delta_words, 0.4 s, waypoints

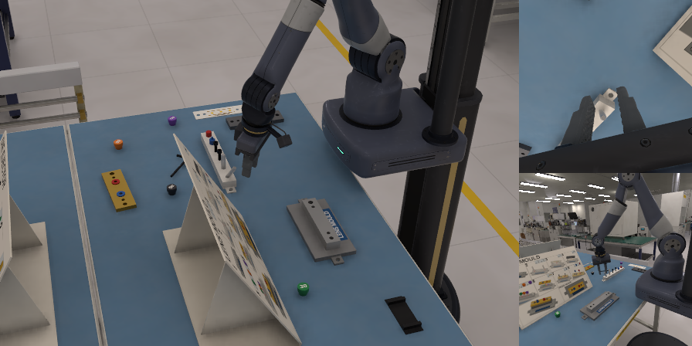R -12 1014 1446, -11 98 14, -38 9 -92, 30. Base. Camera 1910, 1 58 81, 100 -1 0

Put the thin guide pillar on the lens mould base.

R left 17 down 3 away 15 tipaway 9 cw 18 tipleft 15 B500500500
